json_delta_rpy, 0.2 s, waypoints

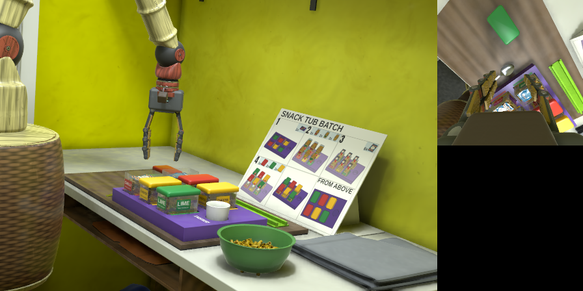R 549 111 910, 0 -1 -100, 82 -58 0, 69. Base. Camera -464 -1613 1314, 56 81 -18, 83 -56 9

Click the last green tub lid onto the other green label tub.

{"arm": {"position": {"x": 32.3, "y": 56.4, "z": -24.5}, "rotation": {"roll": 0.3, "pitch": -0.4, "yaw": 17.3}}, "base": {"forward": 0.2, "left": 0.2, "turn_left": 0.0}}
